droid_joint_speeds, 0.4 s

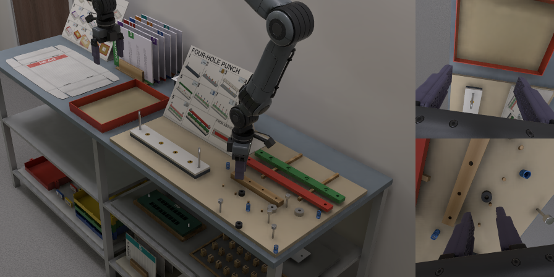R joints 3 72 -90 101 -3 -29 -35, 60 -409 104, 0 0 -100, -80 -60 0, 35. L joints -44 78 -43 139 -4 -57 -5, 40 291 266, 0 0 -100, 100 0 0, 94. Torso joints 735. Base. Camera -1023 -1422 1145, 58 62 -53, 74 -67 2

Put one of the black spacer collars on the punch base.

[0.00, -0.08, 0.01, -0.17, 0.00, 0.09, -0.01, 0.63, 0.00, 0.00, 0.00, 0.00, 0.00, 0.00, 0.00, 0.00, 0.000, 0.000, 0.000, 0.000]
